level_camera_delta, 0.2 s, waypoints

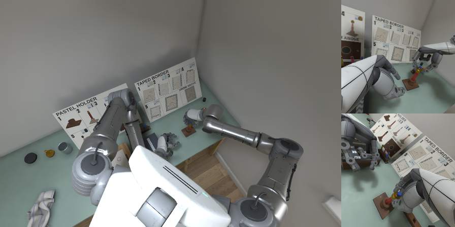R 119 1027 482, 1 100 -2, -86 1 52, 16, tips 16 34 134, 25 67 135, 6 65 135, -11 45 61. L 30 1027 380, 70 64 31, 41 0 -91, 13, tips 15 -30 134, 17 -71 136, 7 -47 80, -11 -43 71. Base. Camera 1139, 0 88 47, 100 0 0

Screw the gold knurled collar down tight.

R500501500502555500485t501519494i499491497m500491496r500501499 L500500500500500500499t500500500i500500500m500501499r500500500 B500500500
